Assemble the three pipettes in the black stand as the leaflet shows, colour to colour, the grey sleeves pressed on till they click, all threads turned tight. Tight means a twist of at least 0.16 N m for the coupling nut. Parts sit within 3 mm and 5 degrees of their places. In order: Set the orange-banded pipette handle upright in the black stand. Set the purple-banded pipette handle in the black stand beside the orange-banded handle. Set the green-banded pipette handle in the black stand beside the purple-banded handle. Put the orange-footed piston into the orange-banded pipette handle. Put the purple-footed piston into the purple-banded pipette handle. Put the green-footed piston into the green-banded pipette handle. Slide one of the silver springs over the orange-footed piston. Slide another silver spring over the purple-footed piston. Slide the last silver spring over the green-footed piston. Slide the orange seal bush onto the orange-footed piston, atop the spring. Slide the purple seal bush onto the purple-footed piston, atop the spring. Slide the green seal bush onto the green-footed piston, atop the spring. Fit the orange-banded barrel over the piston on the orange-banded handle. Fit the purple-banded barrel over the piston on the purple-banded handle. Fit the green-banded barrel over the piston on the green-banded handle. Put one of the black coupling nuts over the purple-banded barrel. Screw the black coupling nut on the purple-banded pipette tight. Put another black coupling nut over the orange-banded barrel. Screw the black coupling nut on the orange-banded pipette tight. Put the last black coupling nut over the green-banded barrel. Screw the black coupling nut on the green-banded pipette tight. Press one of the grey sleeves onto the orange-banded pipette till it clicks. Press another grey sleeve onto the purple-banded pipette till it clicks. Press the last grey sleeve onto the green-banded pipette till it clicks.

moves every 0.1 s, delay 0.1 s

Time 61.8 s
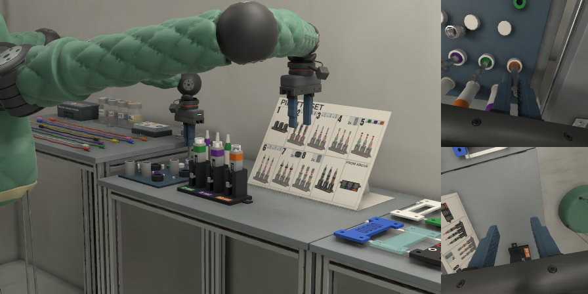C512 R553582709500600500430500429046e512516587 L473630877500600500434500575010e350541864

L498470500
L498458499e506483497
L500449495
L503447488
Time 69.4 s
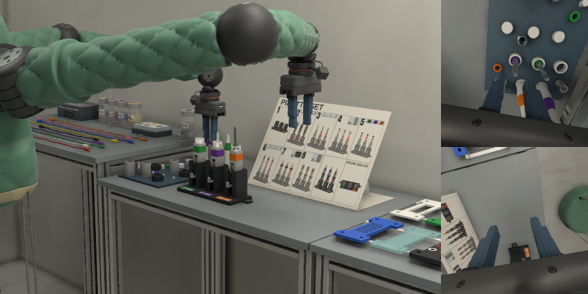C512 R553582708500600500430500429046e512517587 L491621859500600500434500575026e366537858

hold
hold
L498503500
L498509500
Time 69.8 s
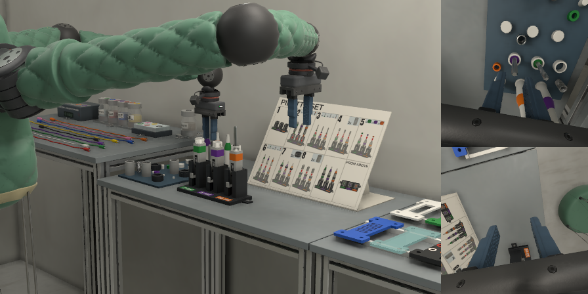C512 R553582708500600500430500429046e512517587 L491621859500600500434500575026e366537858

L498516500
L499519500e511514495
L499516500e511512495
L499511499e511510495
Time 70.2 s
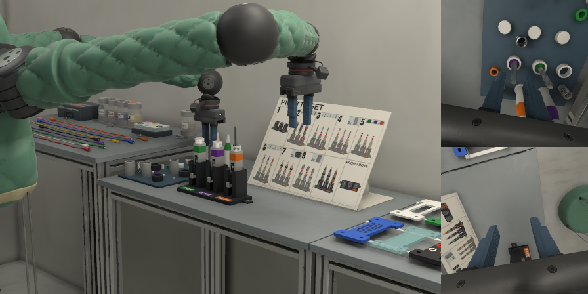C512 R553582709500600500430500429046e512517587 L491629859500600500434500575026e367541858

L498505499
hold
hold
L498498501500500499474
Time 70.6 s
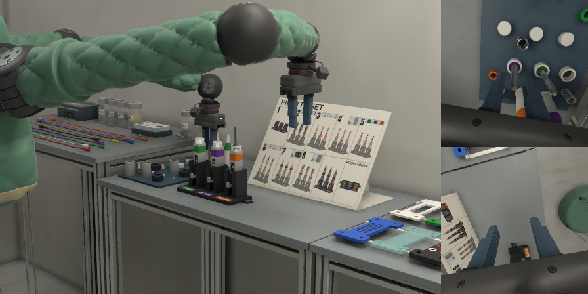C512 R553582708500600500430500429046e512517587 L491631859500600500434500575026e368541858

hold
hold
L499498499
L499495499
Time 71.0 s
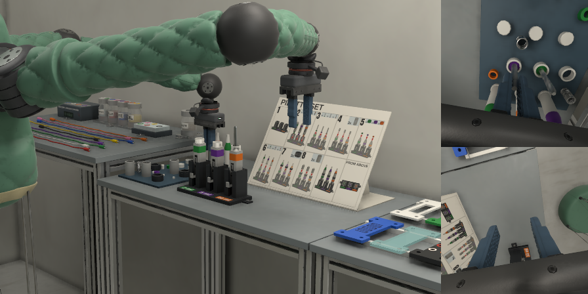C512 R553582708500600500430500429046e512517587 L491631859500600500434500575009e367541858

L499488500
L499476499
L498461497
L499452490e507482496
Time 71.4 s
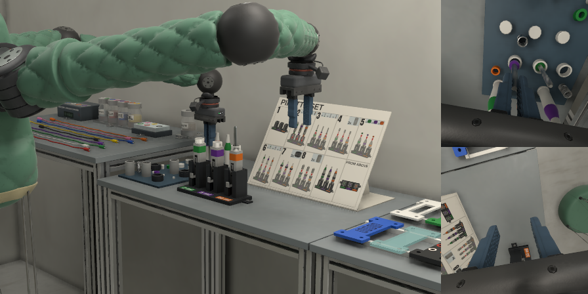C512 R553582709500600500430500429046e512517587 L491622858500600500434500575009e366537858

L500450480e509478494
L501458467e513480492
L502467457
L503474450
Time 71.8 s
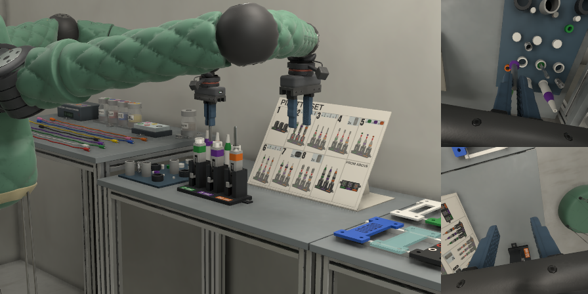C512 R553582708500600500430500429046e512517587 L492605848501600500434500575009e366529858

L503482448
L503483445e522493488
L503484445e524490486
L503484445
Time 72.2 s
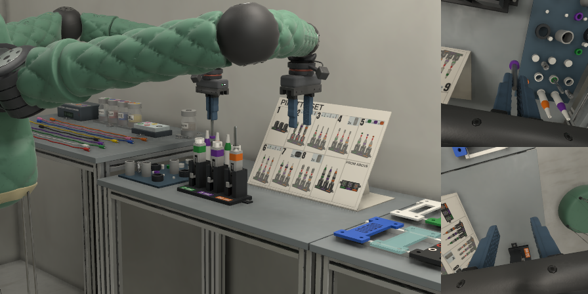C512 R553582709500600500430500429046e512517587 L494598826500600500434500575009e370523855

L503484446
L503484444
L502485447e527492482
L503484448
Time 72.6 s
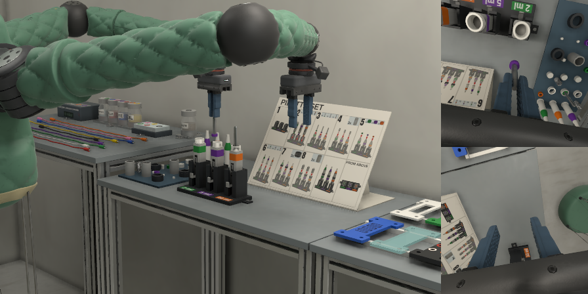C512 R553582708500600500430500429046e512517588 L497591800500600500434500575009e380517848

L503484450500500500500
L501488458
L500492473
L499494486
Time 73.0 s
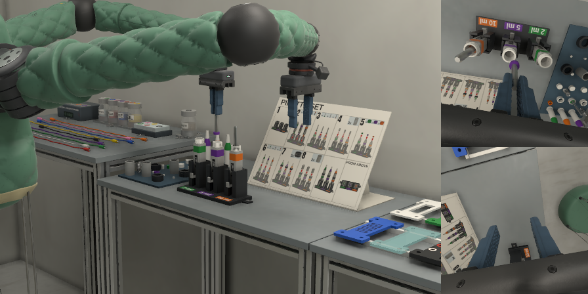C512 R553582708500600500430500429046e512517588 L498587784500600501434500575009e386514843

L499496494
hold
hold
hold
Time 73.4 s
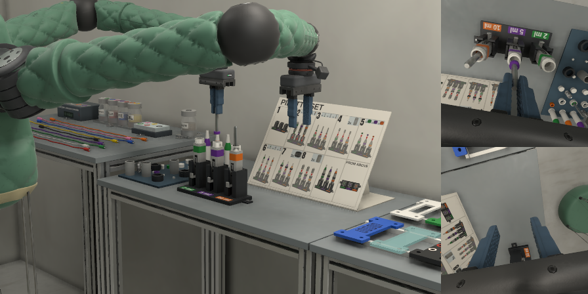C512 R553582709500600500430500429046e512517588 L498586781500600500434500575009e388513842

L499503500
L499509501
L498514501e508510497
L498516501
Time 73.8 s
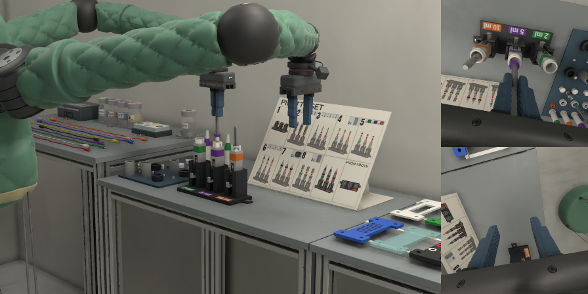C512 R553582708500600500430500429046e512517588 L499589781500600500434500575009e388514842

L498516501
L498515500
L499512500
L499509500500500500517
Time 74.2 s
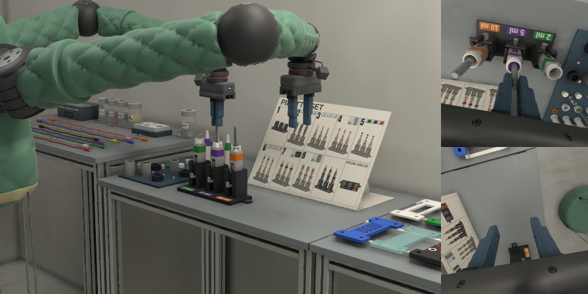C512 R553582708500600500430500429046e512517588 L499596782500600500434500575009e389518842

L498505500
hold
hold
hold
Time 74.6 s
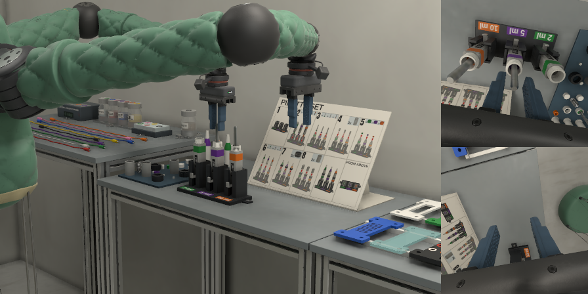C512 R553582708500600500430500429046e512517588 L499598782500600500434500575026e389519843

hold
L499498500
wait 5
L498499501
hold
hold
L498498500
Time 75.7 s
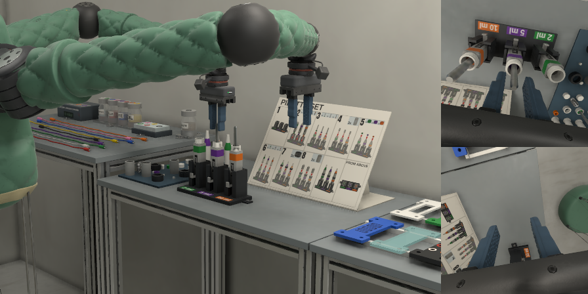C512 R553582708500600500430500429046e512517588 L499598782500600500434500575026e389519843

hold
L498497500
L498491500
L498483500e504495496
L498468502e501488496
L497458507e498484497
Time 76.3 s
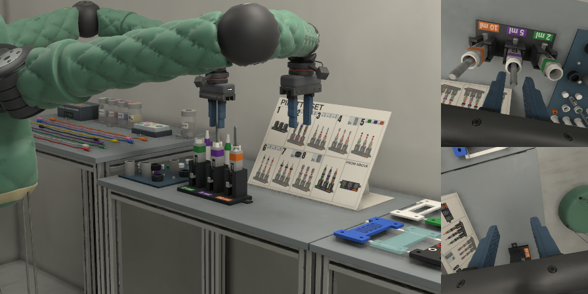C512 R553582709500600500430500429046e512517588 L498594782500600500434500575026e388515842

L495462523
L492477539
L490499550
L489516551e485516514
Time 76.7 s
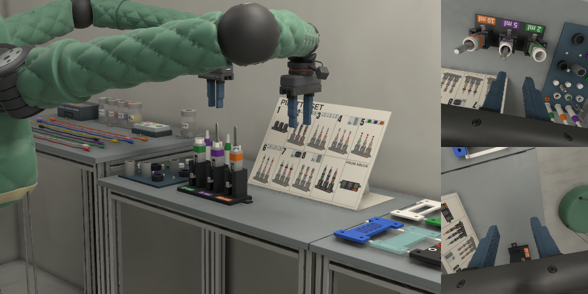C512 R552582708500600501430500429046e513517588 L496581793500600500434500575026e380513847

L489525551e486518513
L490525549e487520512
L490525548e487523512
L489525549e488522511
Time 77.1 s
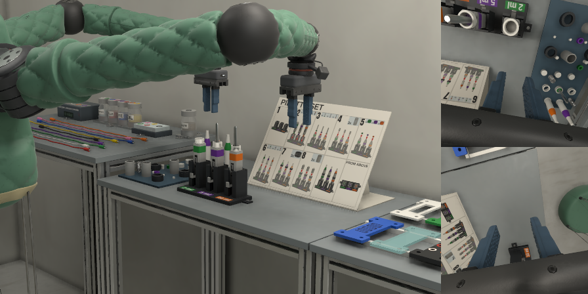C512 R553582709500600500430500429046e512517588 L493591812500600500434500575026e373518852

L489525550e490520509
L489525550e491521508
L490525550e492522507
L490525549e494523506
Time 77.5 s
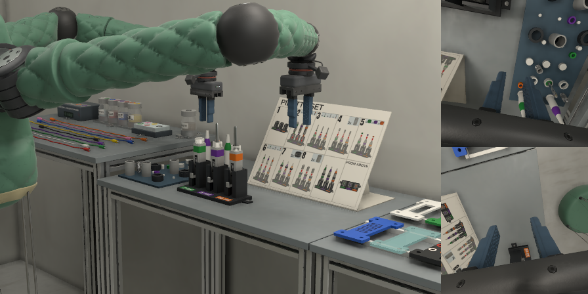C512 R553582708500600500430500429046e512517587 L489602833500600500434500575026e365525857

L490525549e497521504
L490525549e499520503
L490524546e500519502
L490521544
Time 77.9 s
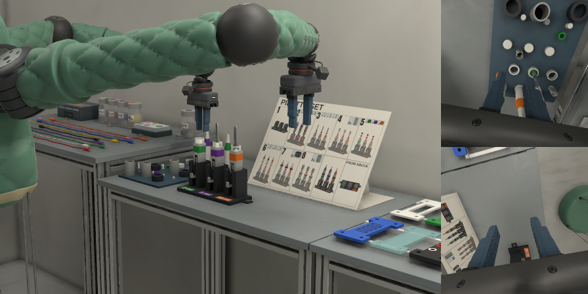C512 R553582708500600500430500429046e512517587 L485613854500600500434500575026e360532860

L492516532
L495509520
L497503509
L498500503
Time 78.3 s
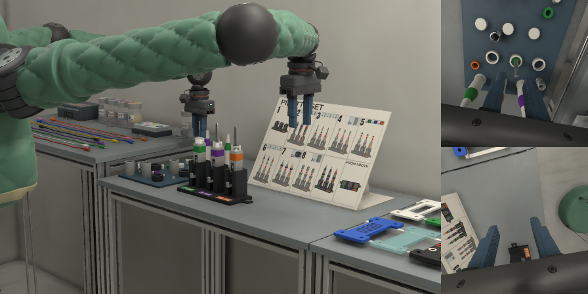C512 R553582709500600500430500429046e512517587 L482621868500600500434500575026e357537862

hold
hold
L499503499
L499508498
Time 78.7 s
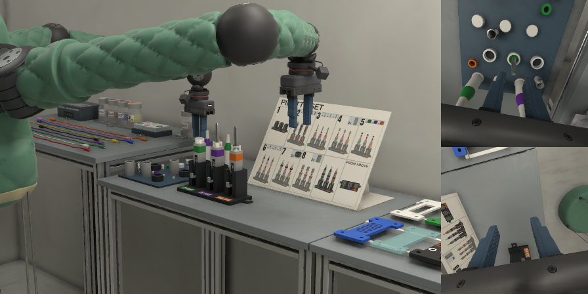C512 R553582708500600500430500429046e512517587 L482621869500600500434500575026e357537862

L498514498
L498518499
L499516500
L499511500e511510496
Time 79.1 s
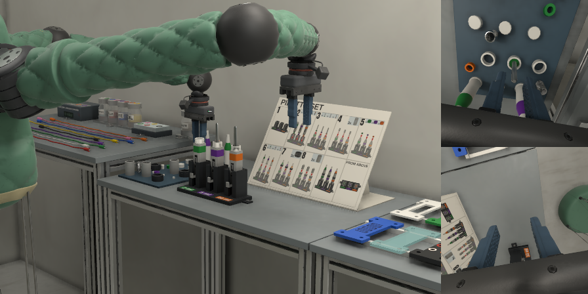C512 R553582709500600500430500429046e512517587 L482627868500600500434500575026e358540862

Le512506496
L498500500
hold
L499498500500500500474
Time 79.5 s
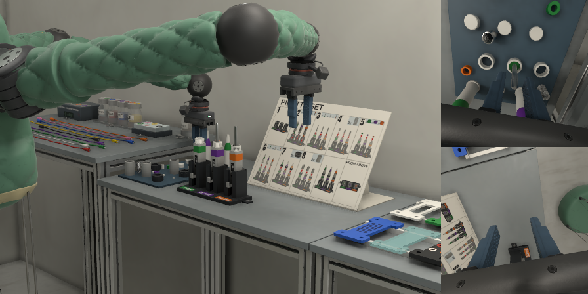C512 R553582708500600500430500429046e512517587 L482630868500600500434500575026e358541862

hold
hold
hold
L498498500
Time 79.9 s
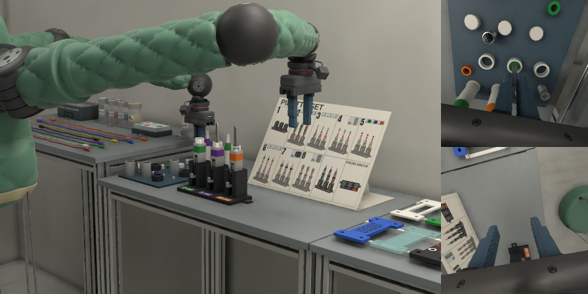C512 R553582708500600500430500429046e512517587 L482630868500600500434500575007e359541861

L498493500
L498484500
L499470498
L499459495e505485497
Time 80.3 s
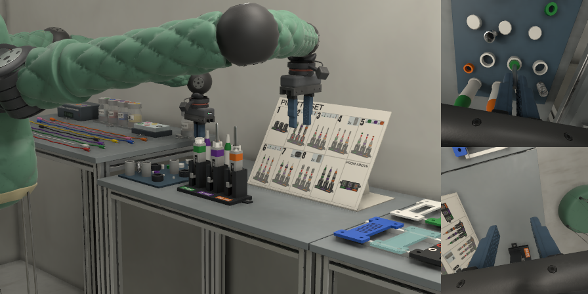C512 R553582709500600500430500429046e512517587 L482624868500600500434500575007e358539862

L499452487e505479496
L499452478e504481496
L499461466e508484495
L500469457
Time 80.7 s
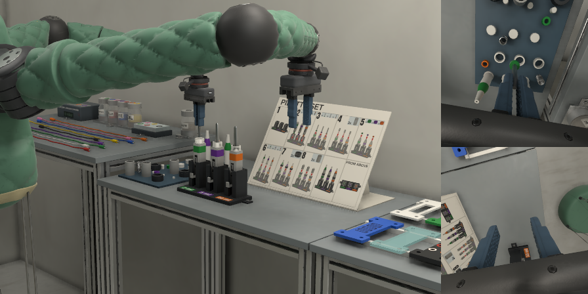C512 R553582708500600500430500429046e512517587 L482607861500600501434500575007e356531861

L500478451
L500481448
L499485449e517492492
L500484448e518490491
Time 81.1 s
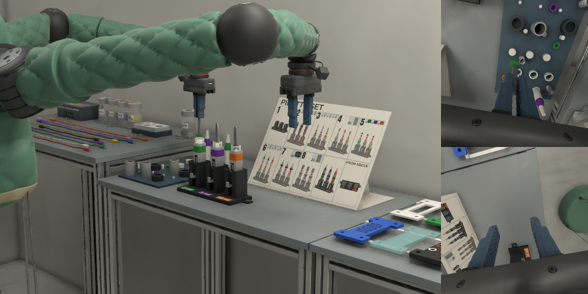C512 R553582708500600500430500429046e512517587 L483598837500600501434499575007e359523859

L500483448e518492491
L500484447e521494490
L500484448e522494489
L500483449e522492488
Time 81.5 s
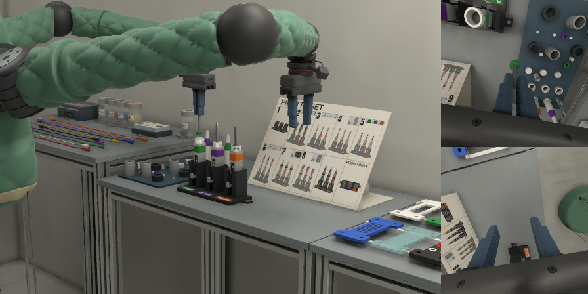C512 R553582708500600500430500429046e512517587 L484593818500600501434499575007e363519857

L499485451e523492487
L499486456
L500489469
L499493480
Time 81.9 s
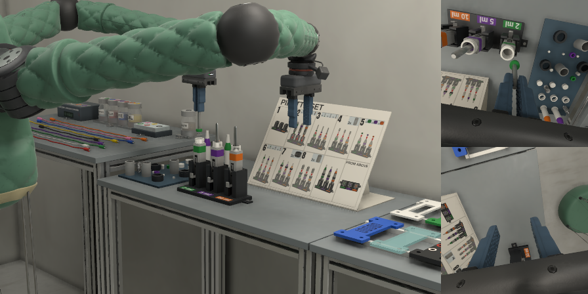C512 R553582708500600500430500429046e512517588 L485587799500600501434499575007e370514853

L498496491
L498498497
hold
hold
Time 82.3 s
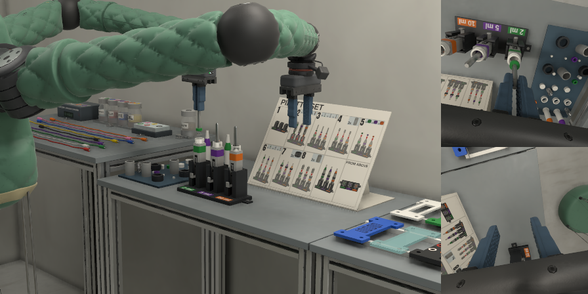C512 R553582709500600500430500429046e512517588 L485586795500600500434500575007e372513851

L499503500
L499509500
L499514501
L499515501
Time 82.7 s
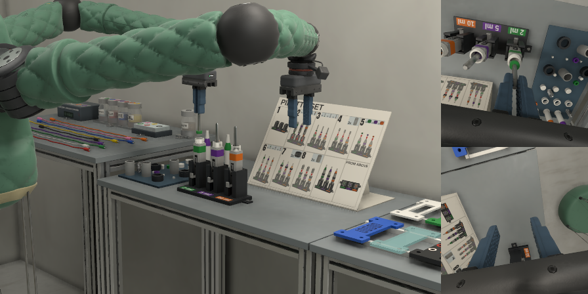C512 R553582708500600500430500429046e512517588 L485589795499600500434499575007e373514851

L499515500500500499500
L498516500e508510498
L498513500
L498509500500500500519
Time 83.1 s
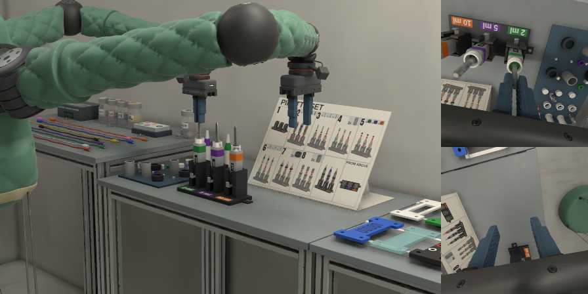C512 R553582709500600500430500429046e512517588 L485596795500600500434500575007e373517852

L498504500
hold
hold
hold
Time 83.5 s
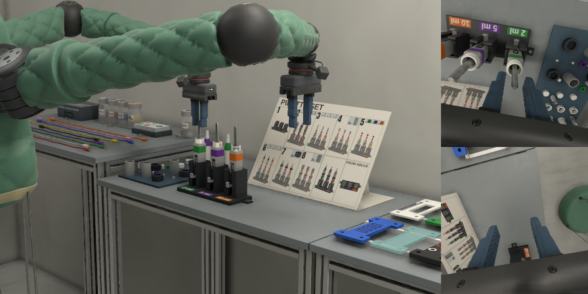C512 R553582708500600500430500429046e512517588 L485598795500600500434500575026e374519852

hold
L499492500
L499484500
L498471501
L498463505e500487497
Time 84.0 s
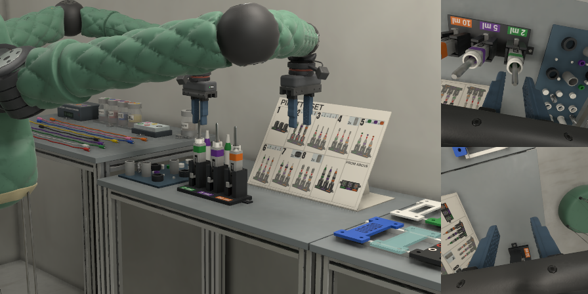C512 R553582708500600500430500429046e512517588 L485595795500600500434500575026e373517852

L497467518e495490500
L497482532500500500503e492500504
L497506541e493513507
L497525542e495521508
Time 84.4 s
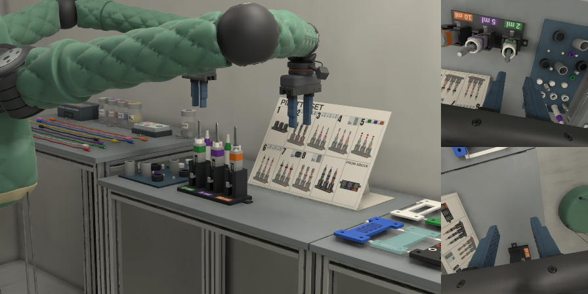C512 R552582708500600501430500429046e512517588 L484584802500600500434500575026e369513853

L497535541e496525508
L497534540e497525507
L497534540e498525506
L496534539e499525505
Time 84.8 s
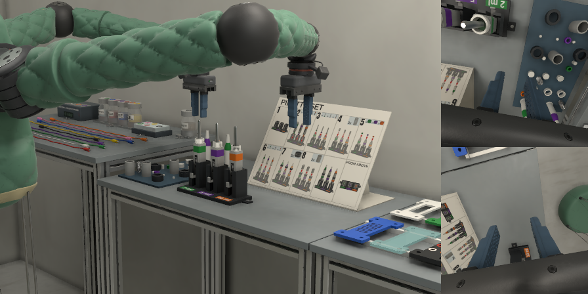C512 R553582709500600500430500429046e512517588 L484596820500600500434500575029e364520857

L496535540e500524504
L497533539
L497534539
L497535539
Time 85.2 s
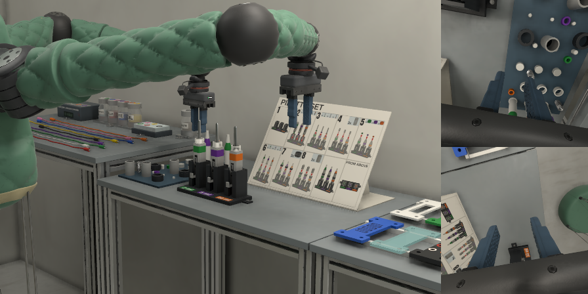C512 R553582708500600500430500429046e512517587 L483613838500600500434500575029e360531860

L497535533e505523500
L498533525
L499526514
L498517505
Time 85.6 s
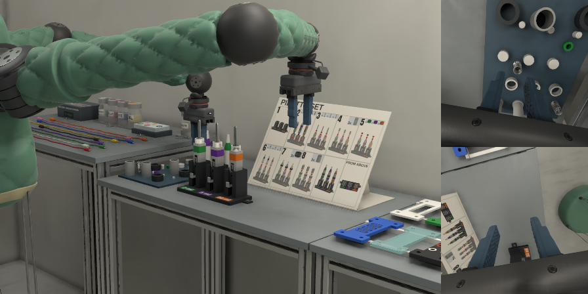C512 R553582709500600500430500429046e512517587 L482628851500600500434500575029e360539861

L499507501
hold
hold
hold
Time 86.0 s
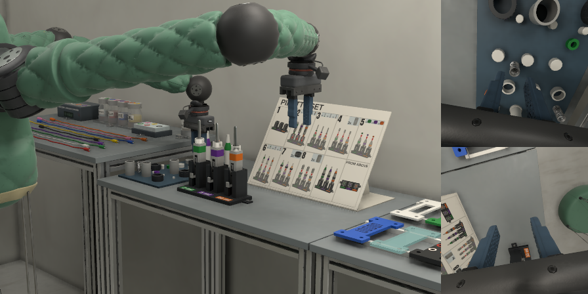C512 R553582708500600500430500429046e512517587 L482632852500600500434500575029e360540861

L498503500
L498507500
L498514500
L498517500
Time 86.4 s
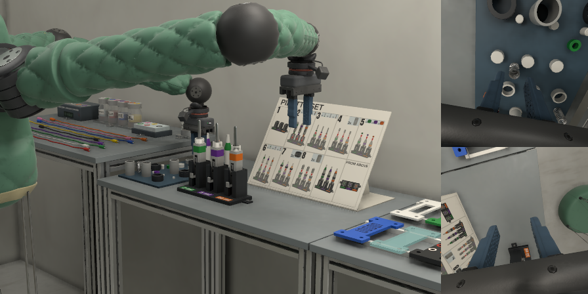C512 R553582708500600500430500429046e512517587 L482635852500600500434500575029e360542861

L498515500e510512496
L499510500e509508496
L499504499
L498501499
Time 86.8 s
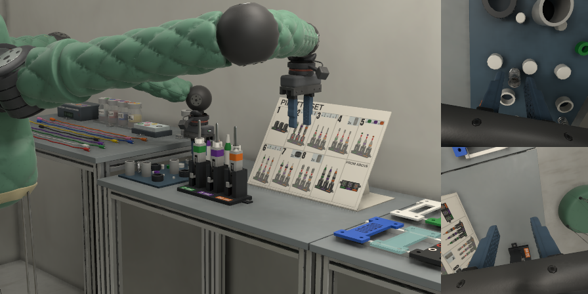C512 R553582708500600500430500429046e512517587 L482640852500600500434500575029e361544861

hold
L498499500500500500471
hold
hold
hold
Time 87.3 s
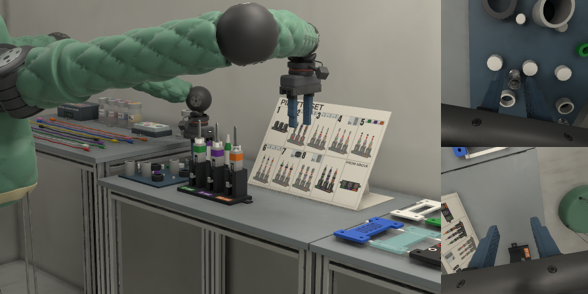C512 R553582708500600500430500429046e512517587 L482640852500600500434500575028e361544861

hold
hold
L498495500
L499489500
L500478498
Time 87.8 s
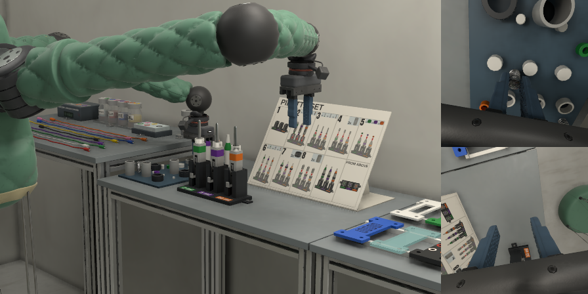C512 R553582708500600500430500429046e512517587 L482639852500600500434500575016e361544861

L501465493e507489497
L503457486e508484496
L507454477e514481493
L510460468e518484491
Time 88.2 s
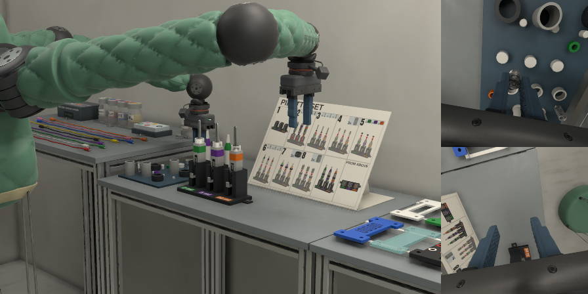C512 R553582709500600500430500429046e512517587 L483627849500600500434500575016e360538861

L513465461e522487489
L514471456e526489487
L514474455e527491486
L514473455e528491485
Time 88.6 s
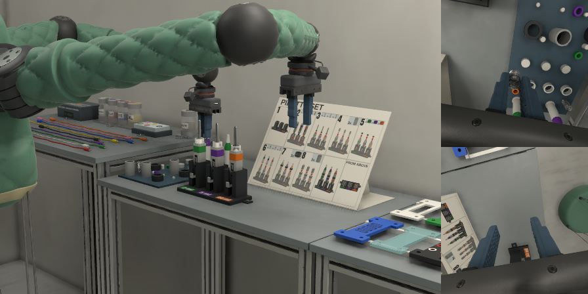C512 R553582708500600500430500429046e512517587 L489613833500600500434499575016e366530857

L514474455e529493484
L514474454e531492482
L514475455e530491481
L514474454e530491480
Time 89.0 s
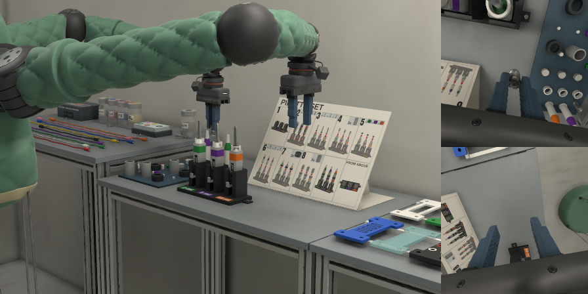C512 R553582708500600500430500429046e512517588 L495603814500600500434499575016e376524852

L514474455e530492479
L514474455e531491477
L514475455e531492476
L514474454e532492474
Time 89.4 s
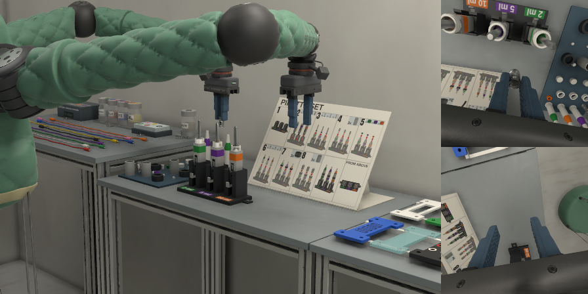C512 R553582708500600500430500429046e512517588 L502592795500600500434499575016e386518844

L514474455e530493474
L514478456e530495473
L513484459e530498473
L509495469e524503479
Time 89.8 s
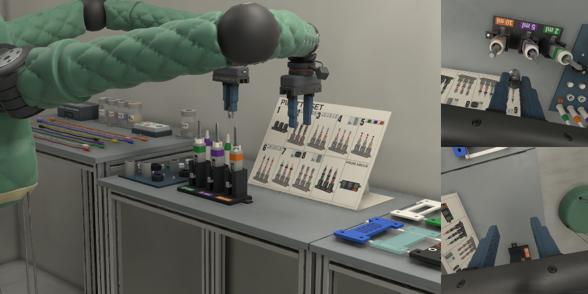C512 R553582708500600500430500429046e512517588 L509583776500600500434499575016e397512835

L504505484
L500509496
hold
hold
